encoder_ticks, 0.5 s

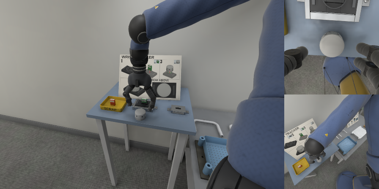R joints -18 135 26 130 -61 32 -64, 557 -367 968, 0 0 -100, -77 -64 0, 87, tips 0 -56 177, 15 54 178, -15 55 179. Torso joints 489. Head -37 30. Camera 126 -60 1330, 70 -52 -50, -60 -80 0
1845,3587,2338,3524,1357,2408,1316,87,0,-56,177,15,54,178,-15,55,179,489,1630,2385

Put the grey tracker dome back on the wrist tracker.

1799,3579,2329,3540,1385,2350,1335,48,0,-36,176,15,36,178,-15,36,178,489,1630,2385
